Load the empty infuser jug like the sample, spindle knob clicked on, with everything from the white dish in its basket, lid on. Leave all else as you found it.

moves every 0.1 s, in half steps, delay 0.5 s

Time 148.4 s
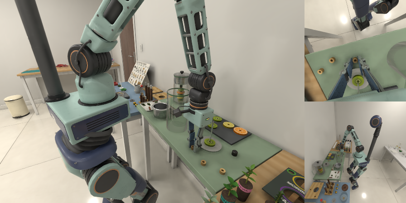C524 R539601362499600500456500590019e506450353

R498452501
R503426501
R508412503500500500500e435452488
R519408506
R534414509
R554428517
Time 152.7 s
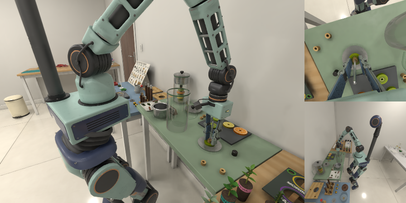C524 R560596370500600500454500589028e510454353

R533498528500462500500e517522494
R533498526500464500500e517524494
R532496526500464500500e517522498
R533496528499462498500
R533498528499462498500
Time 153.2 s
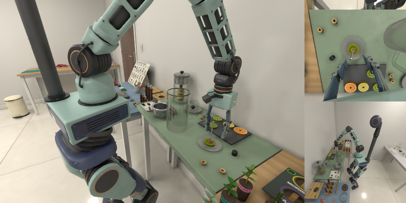C524 R567591375500600500429500570062e513457353

R533498528500462500500
R532496526500462500500
R533496528502462499500
R533496528501464497500
R533498528499462498500
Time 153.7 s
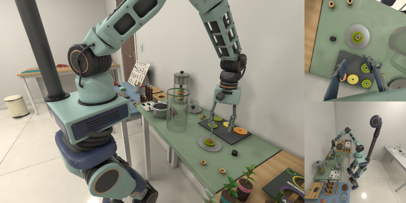C524 R576590383500600500409500541062e517463353

R530498527500462500500
R532498526500462500500
R530498523499464498500
R525500523499462498500
R521504519500462500500e513530503
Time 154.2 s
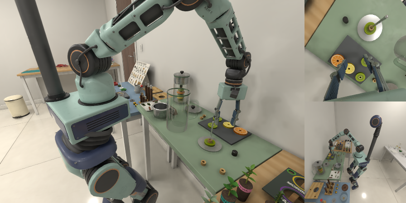C524 R584590391500600500400500506062e522470355

R519510515500468500500
R516514514500474500500
R510512511502484499500
hold
hold
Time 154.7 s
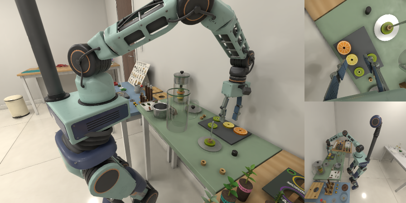C524 R592589397500600500404500470062e527478358

hold
hold
R499516498
R497532499
R498534501
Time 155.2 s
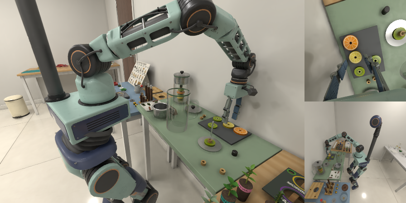C524 R595592400500600500411500455062e528482358

R501522502
R500512500
R500508500
hold
hold
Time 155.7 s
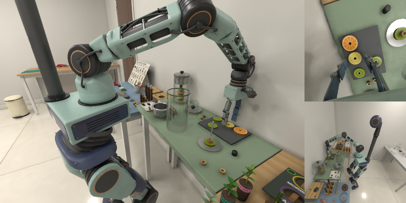C524 R594596400500600501410500455062e529484359

R500498500499500498487
hold
R500500500
hold
hold
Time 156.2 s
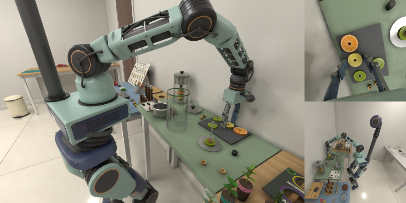C524 R595599400500600501410500455062e530485359

hold
hold
hold
R490474494
R477448487
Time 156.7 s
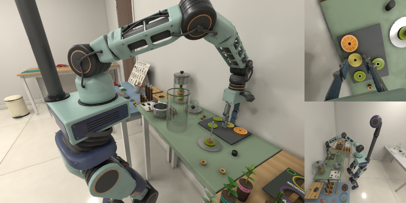C524 R595599400501600500410501455049e529485359

R459430472
R439432460e453424452
R426438453e444424448
R422442450e438426453
R421444451e432428461
R420446449e428432465
R423452452e431440470
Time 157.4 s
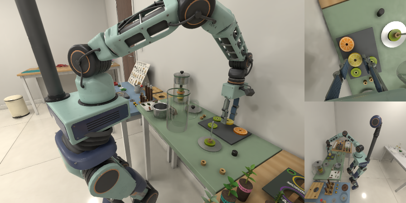C524 R588588395501600500410501456049e522471352

R430460455e434450476
R450478467
R469494480
R487502493
R496502497499500503500
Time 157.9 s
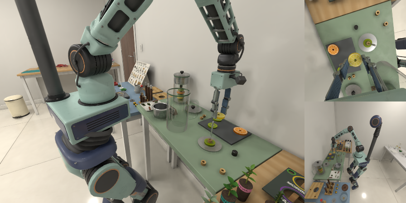C524 R567572382501600500410501456049e503451342

hold
hold
hold
R502504477
R505508457
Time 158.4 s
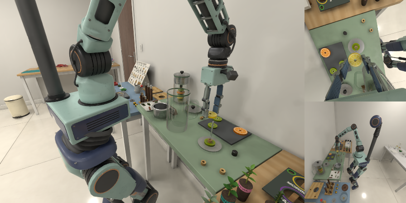C524 R557568376501600500410501456049e496447340

R504510460
R502512479
R501514493
R501520497
R500540500
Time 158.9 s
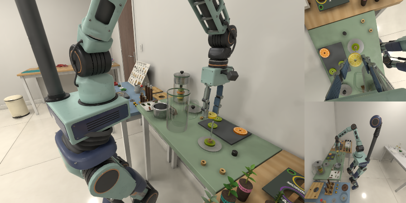C524 R557569373500600500410500456049e495447338

R501564502
R503584501
R500588500e546548497
R500568500
R500542500
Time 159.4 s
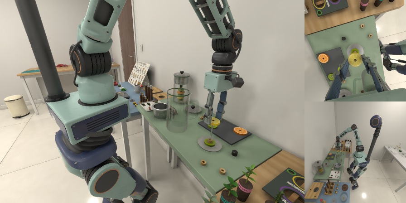C524 R558574368500600500410500456049e498450336

R500518500
R500506500499500498509
hold
R500500500
hold
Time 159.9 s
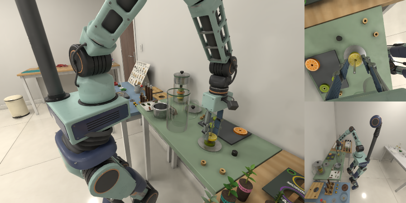C524 R558593369500600500410500456049e507460336

hold
hold
R500470500
R500436500
R498408501
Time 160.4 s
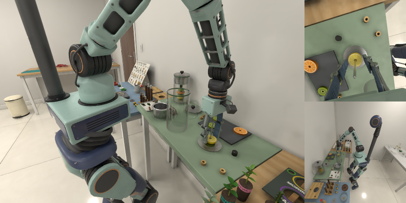C524 R558595369500600500410500456058e508460336

R495398496
R485408476e439456486
R474436453501500502472
R461482428
R453526416
R452552410
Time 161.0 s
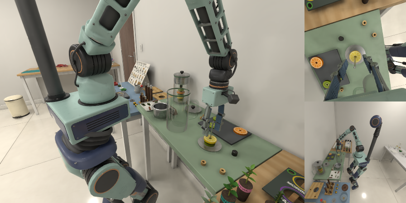C524 R558580369501600500410501456058e498450337

R456560419
R469574444
R483582471
R495568489e533536485
R499542498e523524493
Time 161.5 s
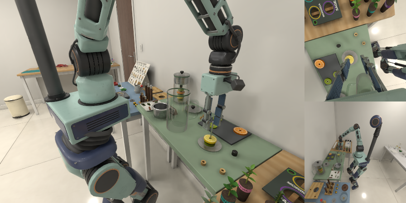C524 R549573352500600500410500456030e485446328

R500520500
R500506500
hold
R500500500
hold
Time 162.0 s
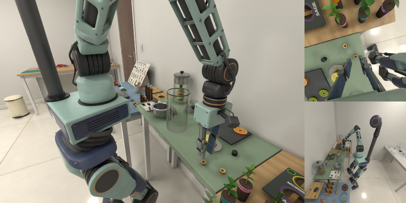C524 R543591342500600501410500456030e490454322

hold
R497520504
R496540505
R497542504
R498530501
R498516501
R500506500
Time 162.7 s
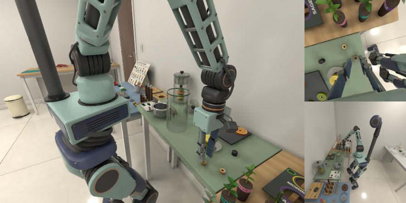C524 R543593342500600500410500456030e492455323

hold
hold
hold
R500504500500500500482
hold
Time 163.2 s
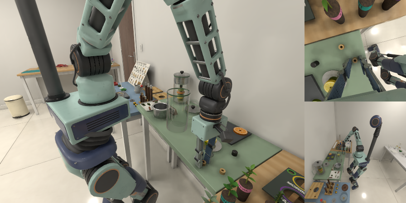C524 R542601343500600500410500456030e496459323

hold
R503502501
hold
hold
hold
hold
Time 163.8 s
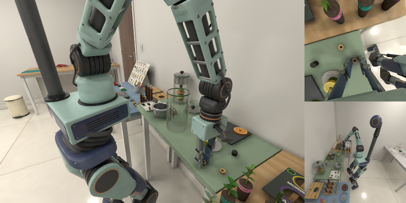C524 R542601343499600500410499456017e496459323

R501474502
R504446507
R509422518
R516412532e464458517
R524416546e475466522
R530422559e490472528
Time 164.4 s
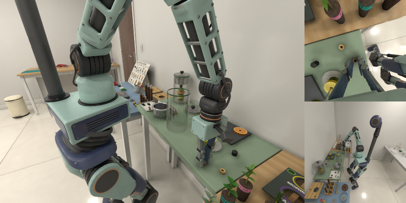C524 R542599343500600500410500456017e495458323

R536432569
R540440574
R540452574
R535468568
R525490548
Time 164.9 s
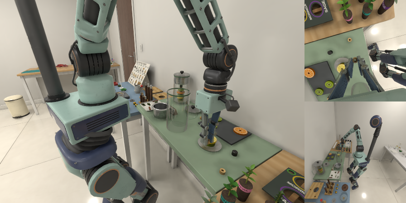C524 R547578352500600500410500456017e488447329

R512510523
R504512507
hold
hold
hold
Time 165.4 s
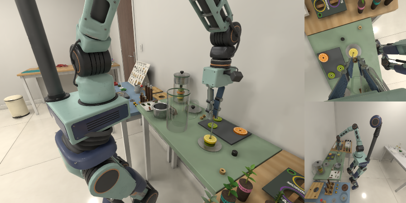C524 R557567370499600499410499456017e493446338

R502502499
hold
R500500500
hold
hold
hold
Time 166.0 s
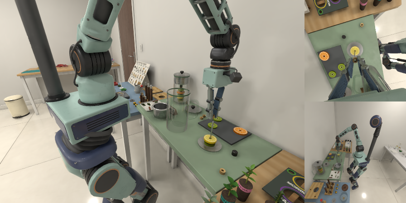C524 R557569371500600500410500456017e495447338

R504506494
R505514488
R503516489
R502514495
R502516499
R501524502
R500544500
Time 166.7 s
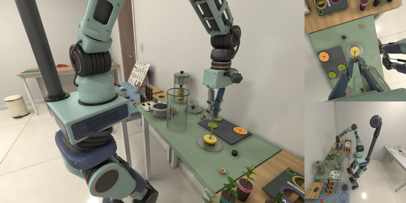C524 R558570370500600500410500456017e495448337

R500566500e532534492
R500574500
R500572500
R500552500
R500528500
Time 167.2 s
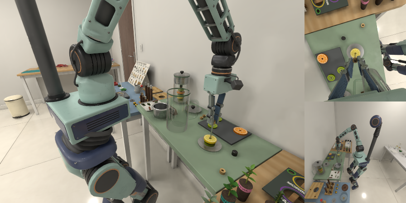C524 R558577369500600500410500456017e499451337

R500512500
R500506500500500500511
hold
hold
hold
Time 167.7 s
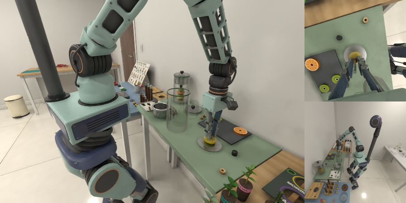C524 R558592369500600500410500456017e507459336

hold
hold
R500470500
R500438500
R499412498
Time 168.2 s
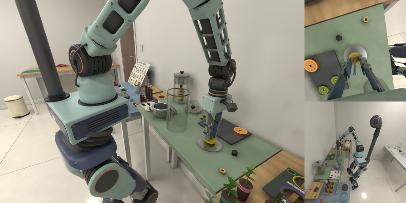C524 R558593369500600500410500456028e507459336

R499404503e452456498
R510414520500502500500
R521442541500506500528
R532496562501510502500
R538542575501512502500
R541566580500512500500
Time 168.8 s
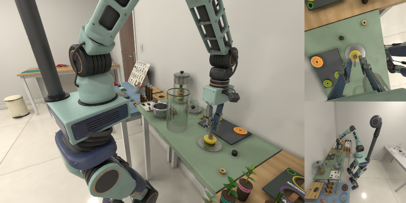C524 R558579369500600500410500456028e498450336

R541568580499512498500
R535564572502512499500e560554543
R532560562502510499500e553554538
R523548540501508497500e535540529
R511532521
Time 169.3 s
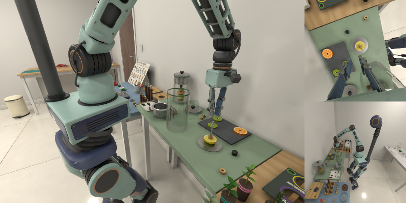C524 R565575383499600500407499463031e508455346

R504516507501502497500
R501506502
hold
R500500500500500500500
hold
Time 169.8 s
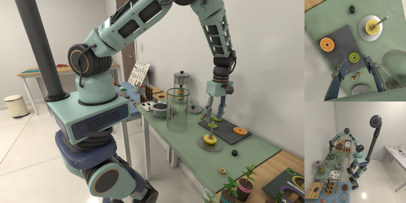C524 R573590399500600500404500471056e520467355

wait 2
R499516498
R499532498
R500534500
R500524500
R500512500
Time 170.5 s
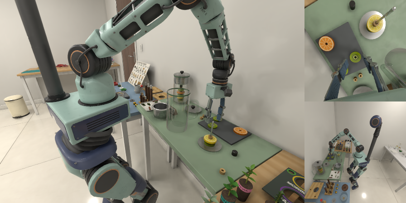C524 R574592399500600500404500472056e520467355

R500504500
R500502500
hold
hold
R500500500500500500485
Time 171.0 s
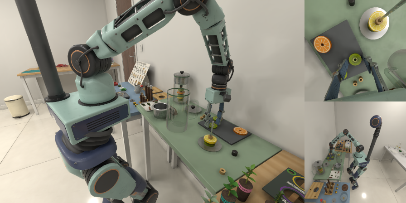C524 R573598399500600500404500472056e523471356

hold
hold
hold
hold
hold
hold
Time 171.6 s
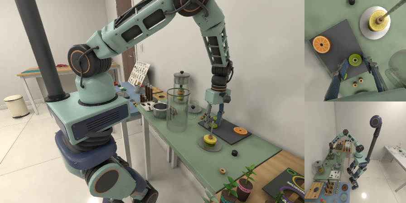C524 R573599399500600500404500472054e523471356

hold
hold
hold
R495474491
R488444481
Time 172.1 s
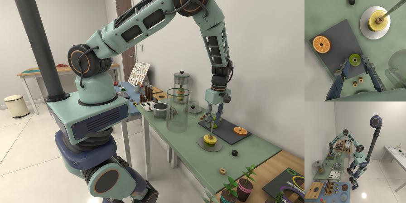C524 R573599399500600500404500472041e523471356

R478424466
R468420451
R460424440e438440453
R455426435
R458434436
R462446443
R471466457
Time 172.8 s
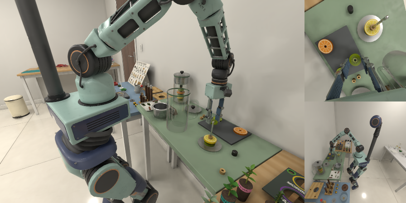C524 R570587394501600500404501472041e514459351

R482488473
R494500488
hold
hold
hold
